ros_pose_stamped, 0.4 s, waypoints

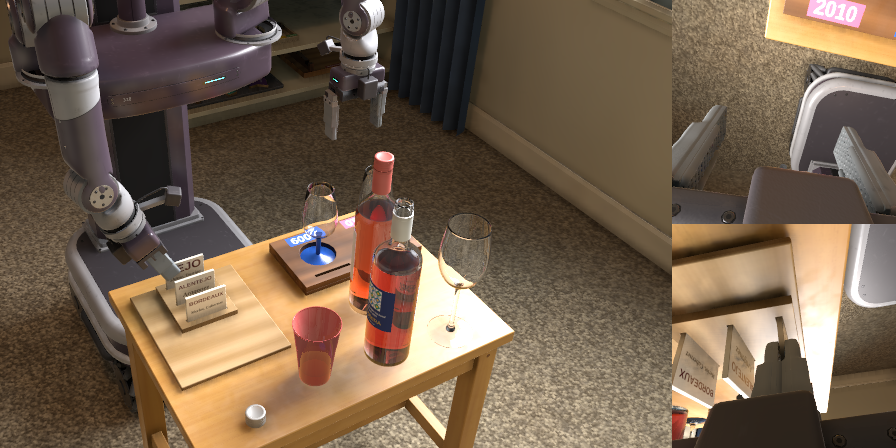R 380 -134 547, 2 46 -89, -100 2 -1, 4. L 280 301 658, 0 0 -100, 0 -100 0, 94. Base. Camera 1357 -473 1416, -66 46 -60, 54 84 5
right_pose: {position: {x: 0.3799, y: -0.1344, z: 0.5472}, orientation: {x: -0.681, y: 0.693, z: 0.162, w: 0.172}}
right_gripper: {position: 0.0038}
left_pose: {position: {x: 0.2798, y: 0.3014, z: 0.6578}, orientation: {x: 1.000, y: 0.000, z: -0.001, w: 0.000}}
left_gripper: {position: 0.0940}
base: {forward: 0.0000, left: 0.0000, turn_left: 0.000}

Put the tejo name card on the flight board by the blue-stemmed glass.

right_pose: {position: {x: 0.3801, y: -0.1343, z: 0.5519}, orientation: {x: -0.681, y: 0.693, z: 0.162, w: 0.172}}
right_gripper: {position: 0.0039}
left_pose: {position: {x: 0.2799, y: 0.3015, z: 0.6577}, orientation: {x: 1.000, y: 0.000, z: 0.000, w: 0.000}}
base: {forward: -0.0002, left: -0.0001, turn_left: 0.000}
